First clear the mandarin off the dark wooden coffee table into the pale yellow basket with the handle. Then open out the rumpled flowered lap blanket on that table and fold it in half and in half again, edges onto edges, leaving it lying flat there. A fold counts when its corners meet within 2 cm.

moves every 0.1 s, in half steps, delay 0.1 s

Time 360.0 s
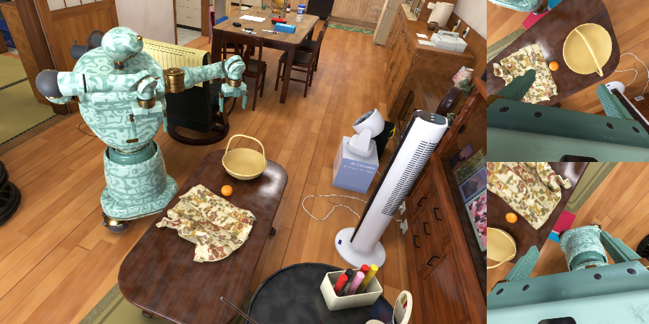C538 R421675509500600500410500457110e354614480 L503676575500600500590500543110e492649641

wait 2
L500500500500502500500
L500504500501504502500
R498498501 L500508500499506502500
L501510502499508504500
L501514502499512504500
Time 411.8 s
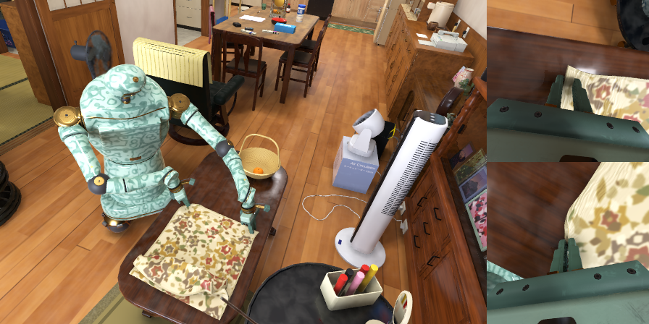C538 R456783513538592508535494406004e369724480 L540783477524596486460497409018e498717549

R497492508 L496494496499500501492
R497488506 L497492497500500500493
R499486504 L497490497500500500494
R497488503 L499490499500500500495
R497490503 L499492499499500501495
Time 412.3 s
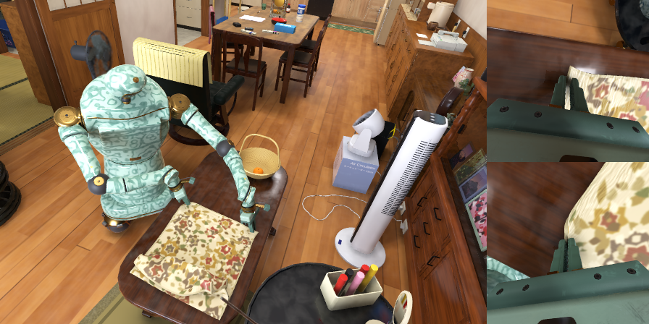C538 R456781514537592509535495406004e369724479 L539780476524596486459496409009e499717549

hold
R499496504 L499500501
hold
hold
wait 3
R499478501500502506500 L499480501500500503500
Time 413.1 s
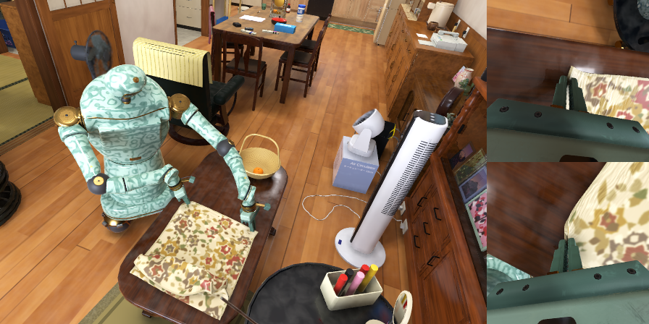C538 R456780514537592510535496406004e370723479 L539779476523596485459495409007e499716550

R500454500499506513500 L497458500499498507500
R500430500497510517500 L497436500496498510500
R500420497494512520500 L496426499494498514500
R500414497494512523500 L497416497493498516500e520464506
R500410497494514523500 L496414496493500516500e518462504
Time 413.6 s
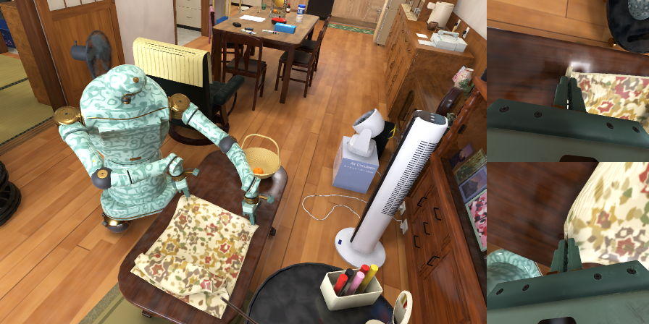C538 R456765513525597504529496404004e376713477 L538765475515597482461488409004e502712552

R497408494494514520500 L494414494493500516490
R496408487496514516500 L493414490491498514500
R490410476497516508500 L487414479489496511500
R483410466497518500500 L480414466486496508500
R475408455497518491500 L475412455483494506500
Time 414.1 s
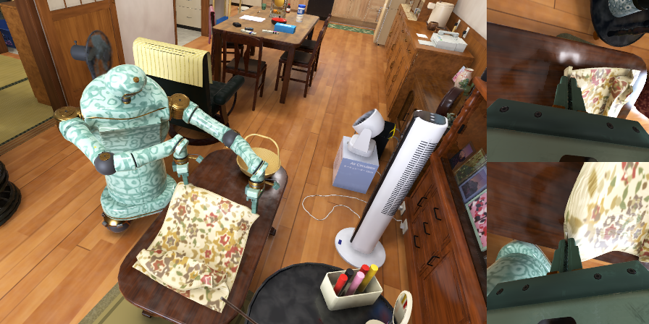C538 R455740509512599497515495401004e384693476 L536742471503596473465476409004e506703551

R472410449500520486500 L473412450480494503500
R472410446500520486500 L473412448477494503500
R472410446499520484500 L473412448477494503500
R471408447499520484500 L472412449479494504500
R469406446499520484500 L472410449479494504500
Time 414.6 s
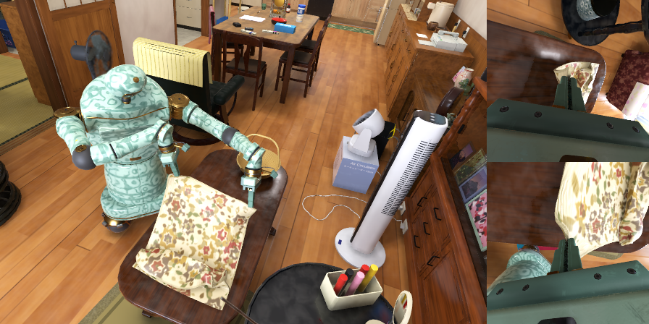C538 R448716494525597493496494400004e373677465 L530719457503590456471458414004e505696546

R472406449499518484500 L475410452477494503500
R475404455500516483500e451460481 L478406457476492504500
R479400462502516479500e455466486 L480404463472492505500
R483396466502514476500 L482400467469494508500
R485394470502512476500 L485394473467494510500
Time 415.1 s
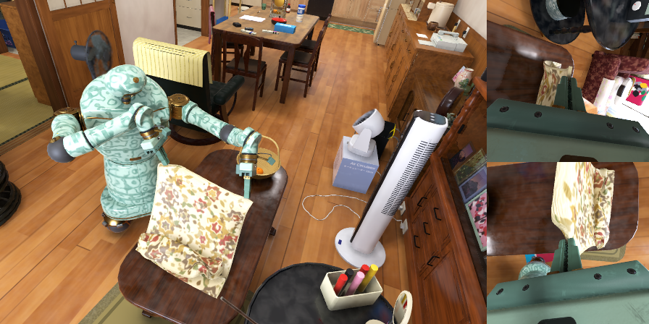C538 R441690481540591489480497402004e358665458 L523694445502577437478439424004e503689539

R483392472502512473500 L486394474467492510500
R483392472502512473500 L486396474467492510500
R483392472502510473500e467476498 L486394474467492510500
R487392479503508472500 L490394482467494510500
R492390486504508470500 L494390489466494511500
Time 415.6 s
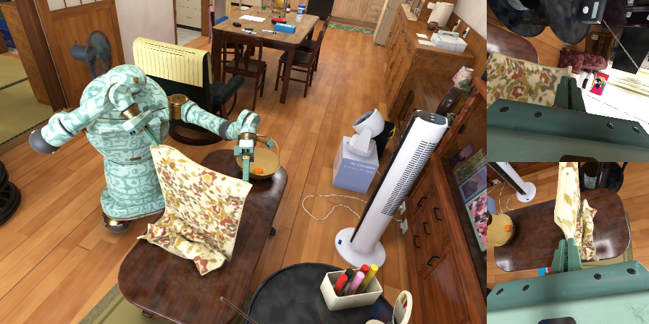C538 R438661473560579486470506405003e347655457 L520666438501556417489418444004e501682536

R500388500506504469500 L499388501466494511500
R504394510506500469500 L501394510469494511500
R504434510504500479500 L504432510482496507500
R501478504
R500498500
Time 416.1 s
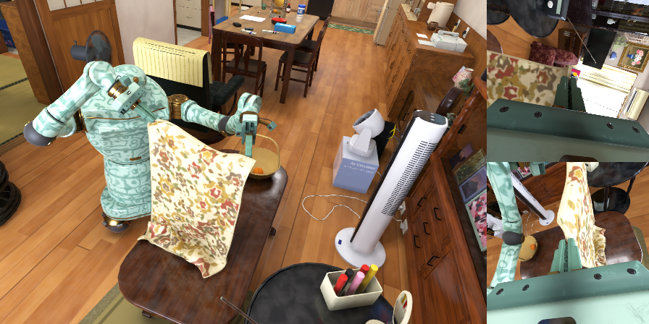C538 R438637473576564488471517406003e344649459 L520642438501535406498406465004e501675536

hold
L497496503497500500500
hold
hold
R499500504
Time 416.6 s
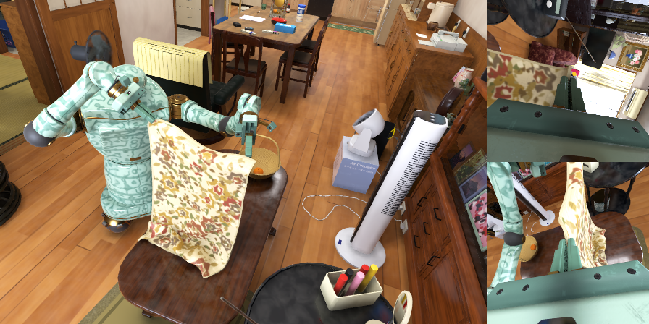C538 R438638473576564488471517406003e344649459 L520643438501534406498406466004e501676536

hold
hold
hold
hold
hold
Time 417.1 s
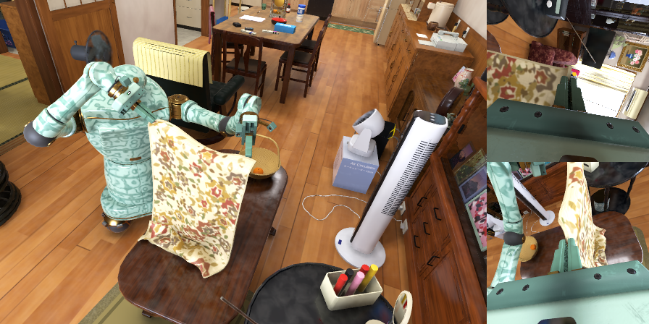C538 R438638473576564488471517406003e344649459 L520643438501534406498406466004e501676536

hold
hold
R503450511504498484500 L504450510487498507500
R507404521507498470500e513484510 L510402518474496511500
R510386530509496466500e520484511 L511382528470496513500
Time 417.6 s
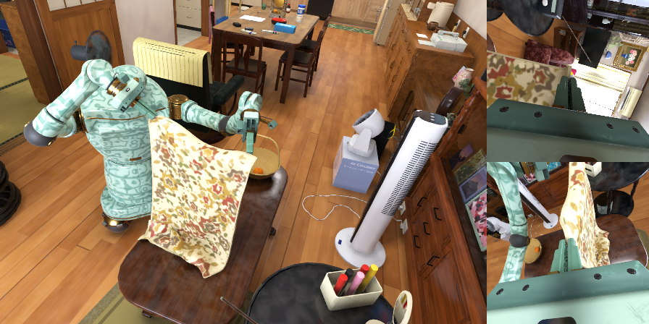C538 R439631474581558490473522406003e345649459 L521636439501529404501404471004e501675536

R514394534510496465500 L515394533472496511500
R521408544512492463500 L522408543474496511500
R528422557512490466500 L528422557480496508500
R534434568513486468500 L534434568483498506500
R536440577514484466500 L535440575486500506500
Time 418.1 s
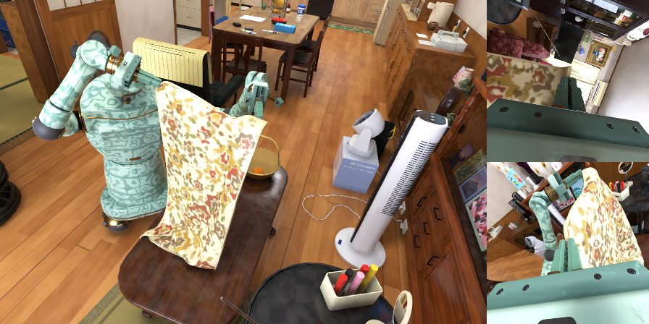C538 R444606486595532501488538408003e351645463 L526611451502507400510401493004e502667539

R536448577516484468500 L536448574489500506500
R536452577516484470500 L538452575490500504500
R535458578514484475500 L536456577491500503500
R533464577513486479500 L535462575493500504500
R533468574514486480500 L535466572494500506500
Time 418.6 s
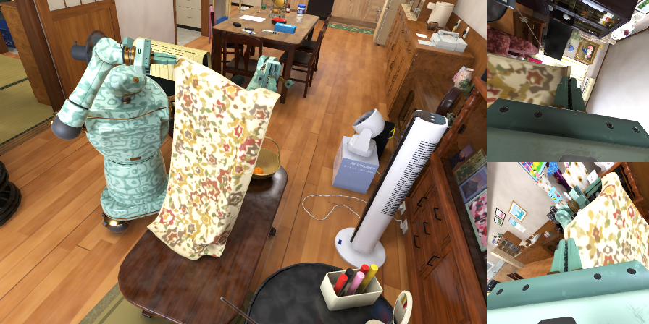C538 R454594506598506517512551415003e363646468 L536598471502498400514401502004e505662548

R533470574516486482500 L533470571
R532472567514486483500 L531470565497498503500
R527470558511488486500 L528468560496498501500
R517470543509490489500e520492523 L518470541496498501500
R508470526507494490500e506486514 L510470524496498501500
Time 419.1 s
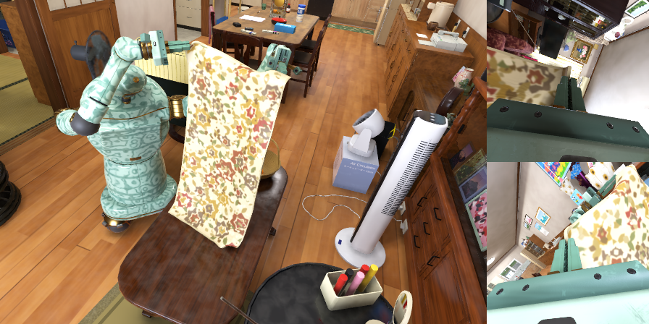C538 R463586524595490528529558424003e374647476 L545591489502495400517402506004e507655556

R503472511506496492500e501486510 L503470511496498501500
R500472508503496494500 L500468506494498500500
R500472506504498496500 L500468503494498500500
R499470504504498496500 L500470503494498500500
R497470506503496494500 L500468506493496501500
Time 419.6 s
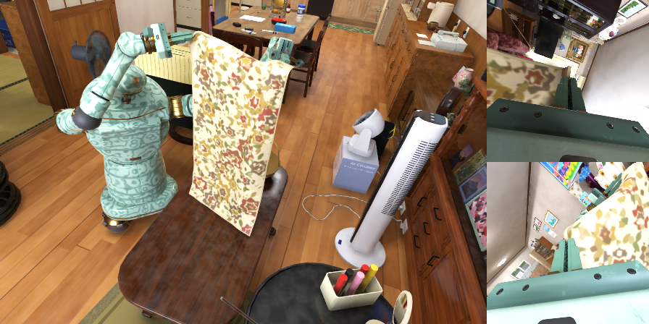C538 R464579526594483530534560428003e375643479 L546583491503491400517402509004e504648557

R499472504503496494500 L500470506
R499476504504498496500 L500476503496498501500
R499480504e496488507 L499480504
Re490486501
L499494501
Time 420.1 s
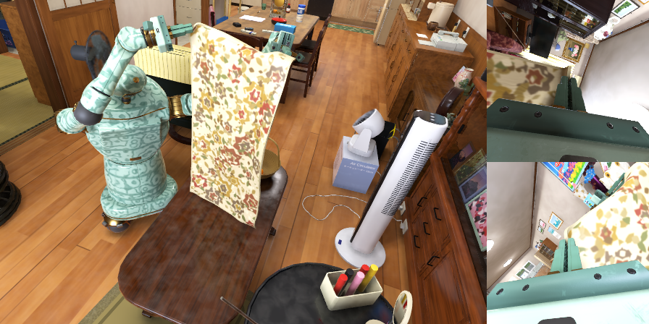C538 R464573527593480531537561430003e376640482 L546577492505488401517402513004e501642557

R497498503
hold
hold
hold
R496498501500498497500
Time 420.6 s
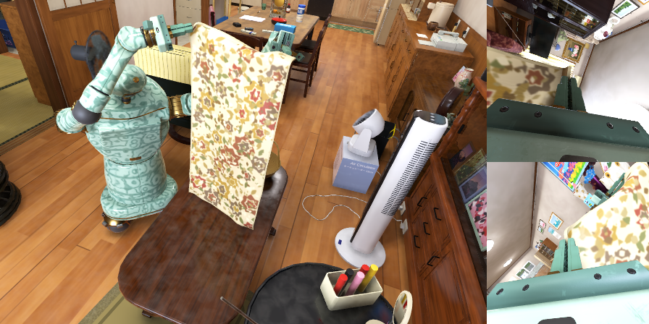C538 R464572527593480531537561430003e375639482 L546577492505488401517402513004e501641557

hold
hold
hold
hold
hold
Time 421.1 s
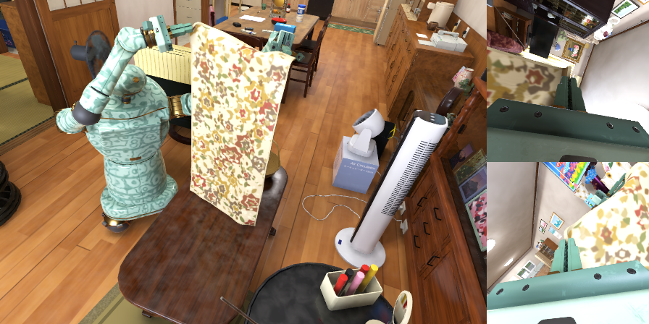C538 R464572527592479532538560430003e375639482 L546577492505488401517402513004e501641557

hold
hold
hold
hold
hold
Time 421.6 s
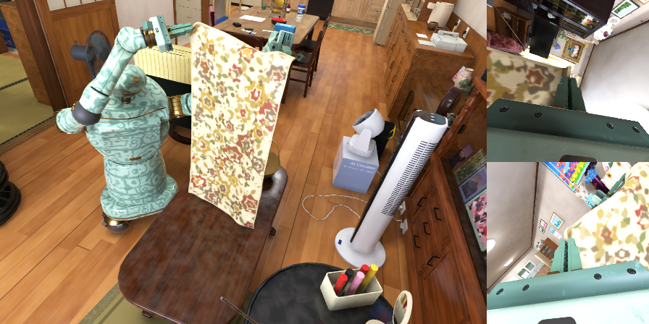C538 R464572527592479532538560430003e375639482 L546577492505488401517402513004e501641557

hold
hold
hold
hold
hold
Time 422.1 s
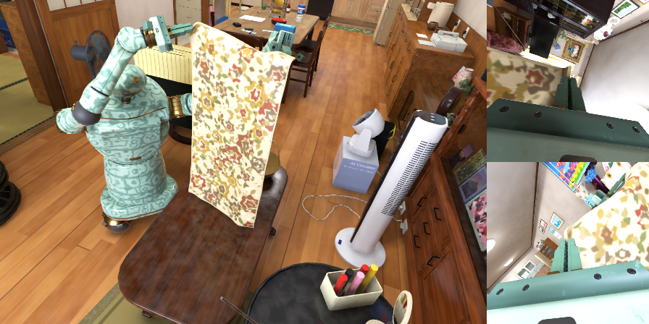C538 R464572527592479532538560430003e375639482 L546577492505488401517402513004e501641557

hold
hold
hold
hold
hold
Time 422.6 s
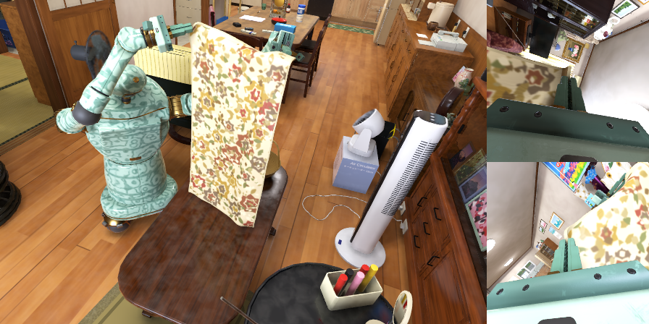C538 R464572527592479532538560430003e375639482 L546577492505488401517402513004e501641557

hold
hold
hold
hold
hold
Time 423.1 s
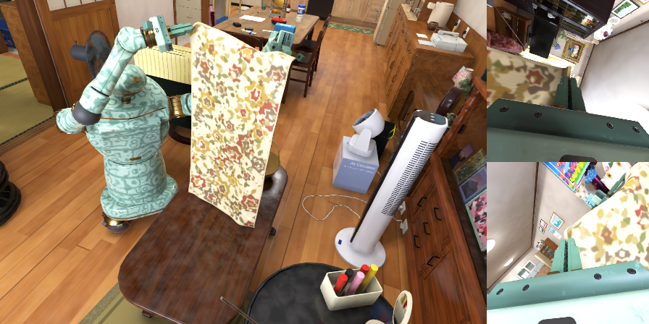C538 R464572527592479532538560430003e375639482 L546577492505488401517402513004e501641557

hold
hold
hold
hold
hold
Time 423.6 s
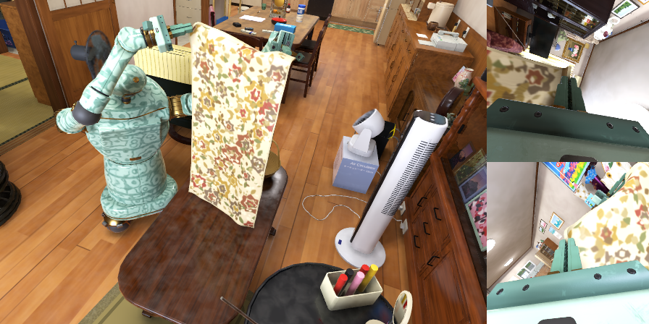C538 R464572527592479532538560430003e375639482 L546577492505488401517402513004e501641557

R487508482496504504500 L489508480500500497500
R476520459493508510500 L478518457501500496500
R466530435490510513500 L466530435504502496500
R459536425486512514500 L459536425504502496500
R455540421483514517500 L457540419504502496500
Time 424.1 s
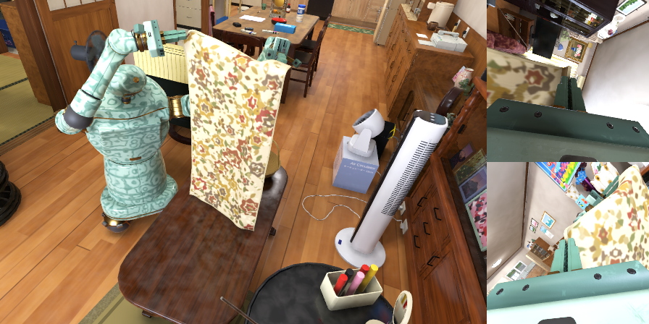C538 R459578516595487527529558424003e370640476 L541582481504490401515402510004e502646553

R455542418483516520500 L457542416506502494500e499530465
R459544422483516523500 L459544422506502494500
R462546430484516524500 L462546430506502494500
R466552438486516525500 L466552438507502493500
R468556442486516528500 L469556443509502494500
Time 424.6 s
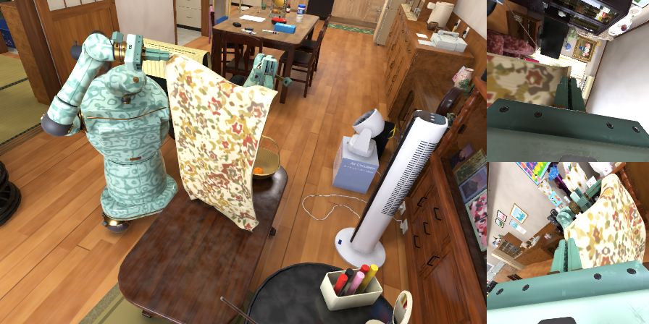C538 R448590495599509513507549413003e356643466 L531595460502496400510401504004e501656543

R471558445484514530500 L469558446509502494500
R471556447484514530500 L471556447509504494500
R469560446486514531500 L471560447509504492500
R469564446488514531500 L471564447507502490500
R469570443490514532500 L471570445510500487500
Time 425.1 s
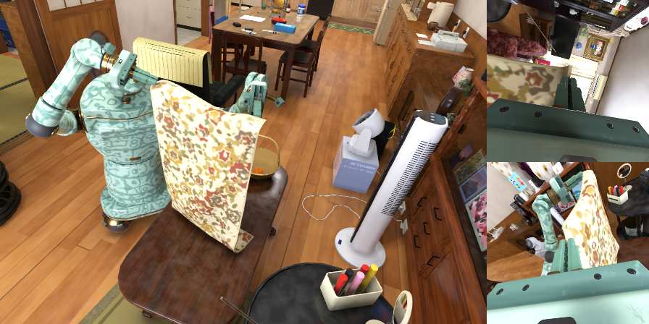C538 R440607479593536497484535408003e346642463 L523612444499505400503400495004e500665537

R469576443491512531500 L469574443511500483500
R468580442493510532500 L468578442513500482500
R468580442494510534500 L469582443511500480500
R469580443496510532500 L469582443511500480500
R469582443494510531500 L469580443511500480500
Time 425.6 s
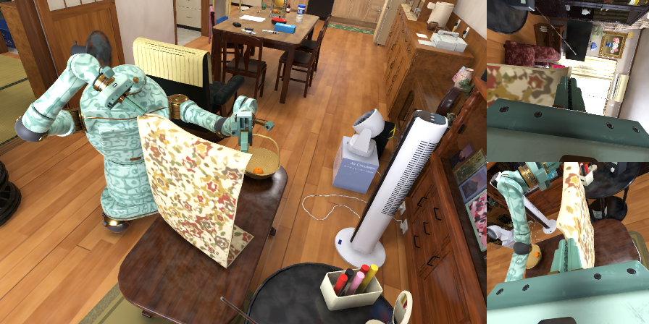C538 R432629463578561485467520408003e339645460 L515634428501516401487402484004e497675531

R469582443497506528500 L471580445509500480500
R469580446498502527500 L471582447504500482500
R471584447501500524500 L471582447502500482500
R472582449503498523500 L472580449500500480500
R473582450503498523500 L472580449500502480500
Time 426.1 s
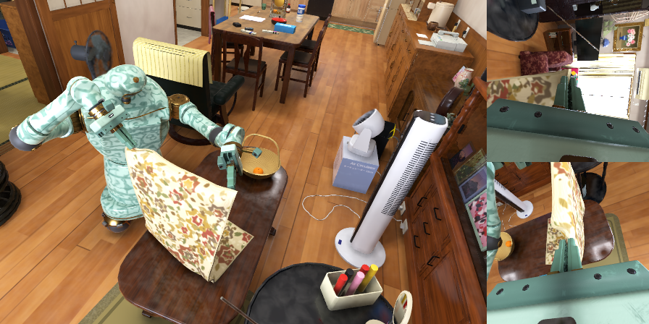C538 R425652447561577482460510409003e334652456 L507657412504521402470407479004e491684524

R473578453501498521500 L475576452500502483500
R476566459501498518500e499532490 L478564460500500486500
R480546469501500513500 L482548470500500489500
R489522486500500508500 L490524484499500493500
R496506499
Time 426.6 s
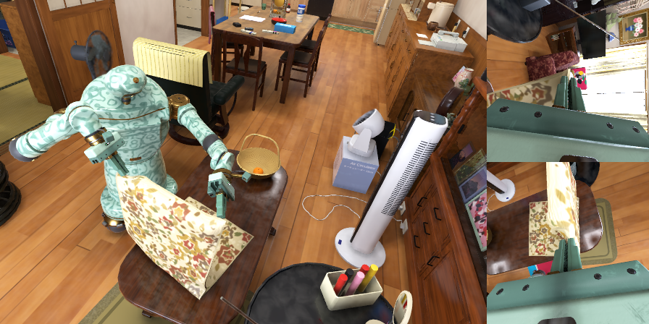C538 R419670436548586484461505408003e332661453 L502675400505521402458412478004e485691519

L500496503
hold
hold
hold
hold
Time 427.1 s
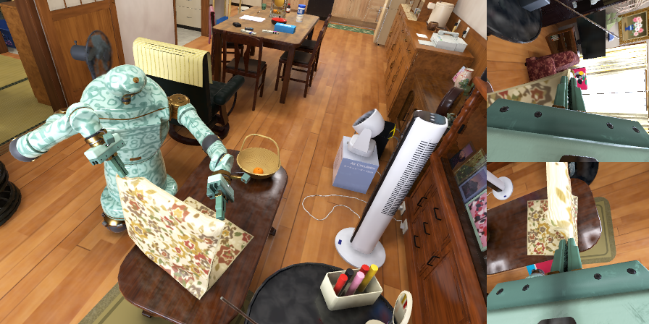C538 R419670436547587484461505408003e332661453 L502675400505521402457412479004e484691519

hold
hold
hold
hold
hold
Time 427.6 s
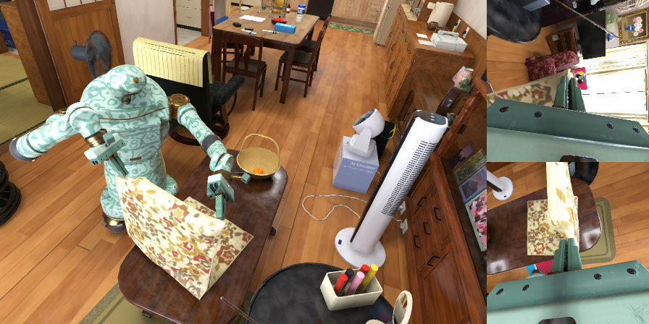C538 R419670436547587484461505408003e332661453 L502675400505521402457412479004e484691519

hold
hold
hold
hold
hold
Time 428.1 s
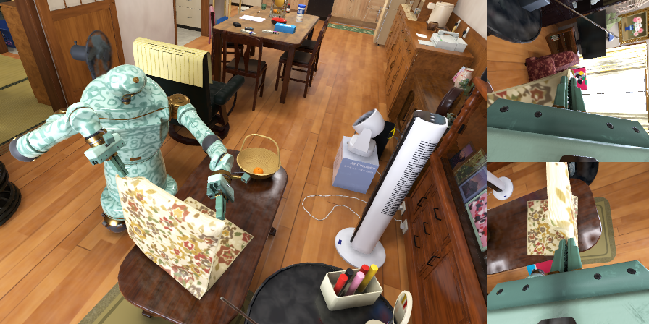C538 R419670436547587484461505408003e332661453 L502675400505521402457412479004e484691519

hold
hold
hold
hold
hold
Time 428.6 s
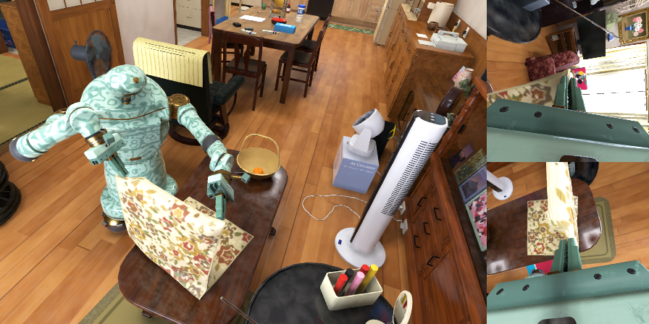C538 R419670436547587484461505408003e332661453 L502675400505521402457412479004e484691519

hold
hold
hold
hold
hold
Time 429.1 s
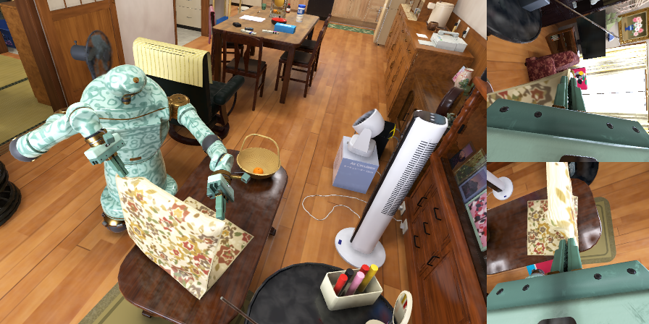C538 R419670436547587484461505408003e332661453 L502675400505521402457412479004e484691519

R507478516500500494500 L508478517500500503500
R518456530500502489500 L520456534501500507500
R525436545499502484500 L531434551500498511500
R531424554497502480500 L535424558500498514500
R534418557499502479500 L538418561498500516500
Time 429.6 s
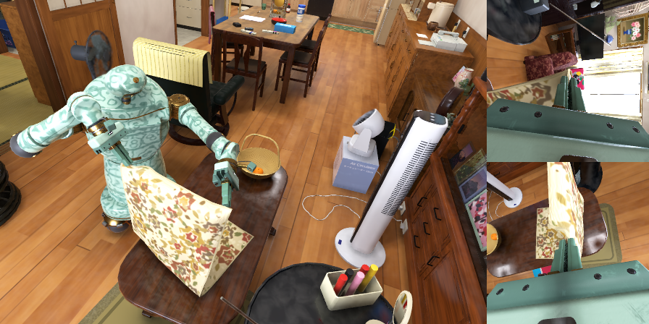C538 R423660443555582483460508409003e333658454 L506665408505521402463409478004e488689522

R535416558499502479500 L539416562498500516500
R536416560499500479500 L539416565498498516500
R535416558499500476500 L539416565498498516500
R535418558500498475500 L538416567496498518500
R535420561503496475500 L538418567494498520500
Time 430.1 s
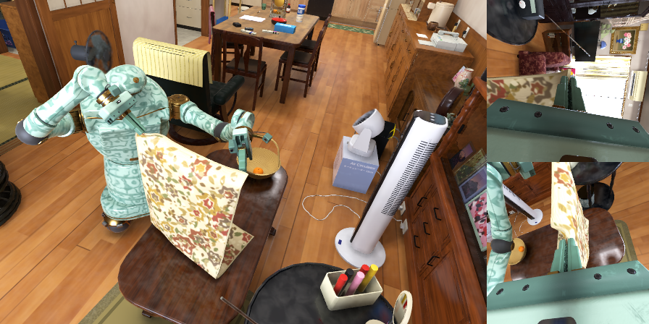C538 R433638458571569482462515409003e339647458 L517643426503520402477405480004e496680529

R535420564506492472500 L539420568491498520500
R535420564507490470500e530488513 L539420571489498520500
R535424564507488470500e531494512 L536422571489496520500
R536424565509488469500e535494513 L538422572489496520500
R535428567510488468500 L539428574487496518500
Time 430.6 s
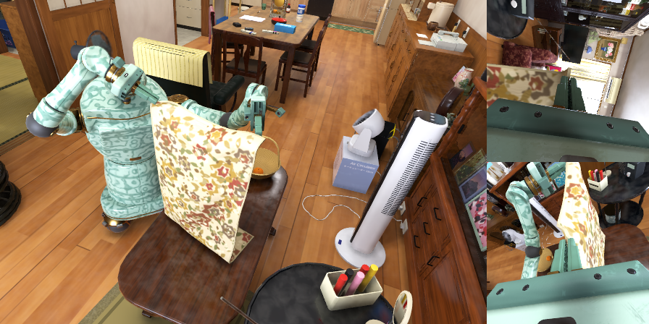C538 R443617475587549492475529408003e346642463 L527622445502512401496401488004e502672537

R535434570512486469500 L539432577487496515500
R535442572512484469500 L539440579490496513500
R535446575514484469500 L539446582491498511500
R535450575516484470500 L539450582491498508500
R535454575516482470500 L539452582491496508500
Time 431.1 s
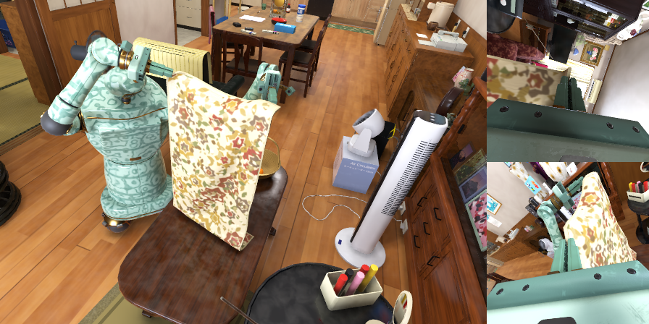C538 R453600494597523509498545411003e356642467 L538606466504503400508400498004e506665547

R533458577514482472500 L535456581491496506500
R529462575514484477500 L532462578493496504500
R529466575516484482500 L532464578
R528470574516484482500 L529466575497496503500
R526472569514484483500 L526470572496496501500
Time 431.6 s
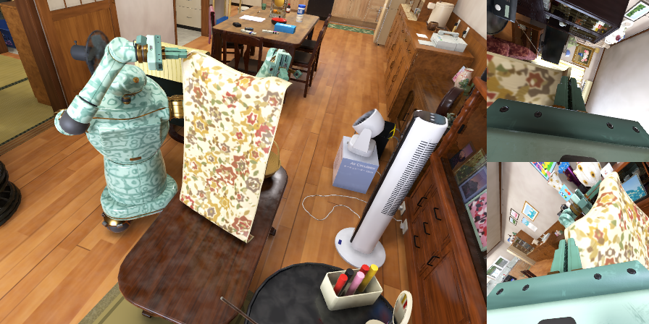C538 R462590515597500526521555419003e368644472 L547595488507497400512401504004e508659556

R522472562513486485500 L524470567496496501500
R517470548510490487500 L518470550496498501500
R508470534509492489500e511490517 L511468534496498501500
R503470517506494492500e501482513 L504468518496496501500
R499470507504496493500e494480508 L500468508496496501500
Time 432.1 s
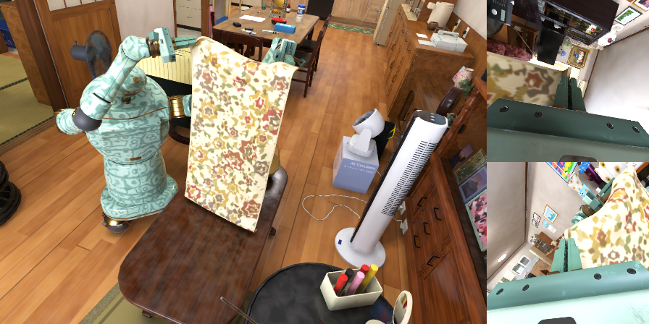C538 R467583528593486535536560428003e376644479 L552588502509494401513401507004e508652563

R500472506e500488511 L500468503494498500500
R500470506503498494500e504490513 L500468503493498501500
R500470506503498494500e508494514 L500470506493498501500
R499472504503498494500e507492513 L499472504496498501500
R497476506504498496500 L499474504496498501500
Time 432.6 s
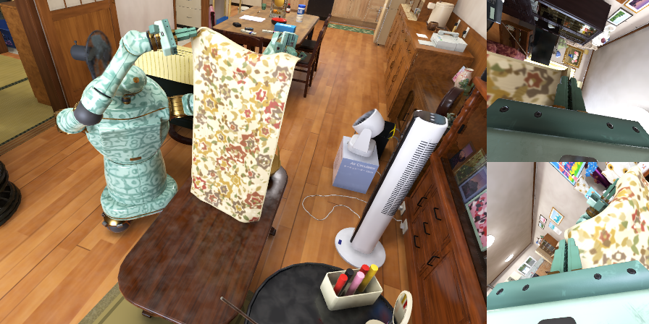C538 R467575529591481536540560431003e376640482 L553580502511489401514402512004e504645563

R497480506503498497500 L499478504496498501500
R499488501
L499494501
hold
hold
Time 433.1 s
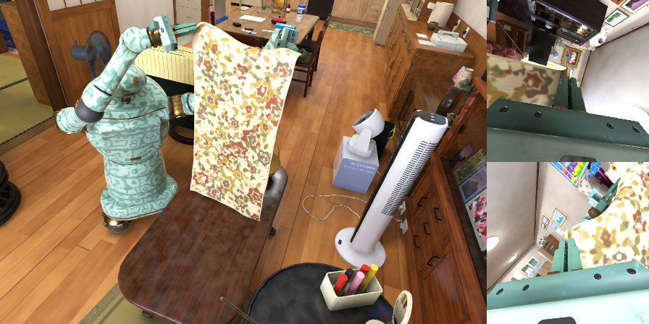C538 R467572529591480537541561432003e377638484 L553577503512488401514402514004e502641563

hold
hold
hold
hold
hold
